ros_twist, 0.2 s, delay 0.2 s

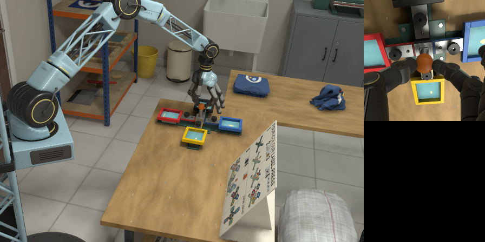R 836 181 130, 0 -1 -100, 73 -69 0, 23, tips 0 -24 175, 30 95 176, 0 22 177, -30 95 177. Base. Camera -28 -1409 1117, 37 77 -52, 92 -39 7

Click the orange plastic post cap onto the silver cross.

twist: {linear: {x: -0.002, y: -0.001, z: -0.021}, angular: {x: 0.00, y: 0.00, z: 0.00}}
gripper: {position: 0.008}
thumb: {thumb_x: 0.000, thumb_y: 0.000, thumb_z: 0.000}
index: {index_x: 0.000, index_y: 0.000, index_z: 0.000}
middle: {middle_x: 0.000, middle_y: 0.000, middle_z: 0.000}
ring: {ring_x: 0.000, ring_y: 0.000, ring_z: 0.000}
cmd_vel: {linear: {x: 0.000, y: 0.000}, angular: {z: 0.00}}
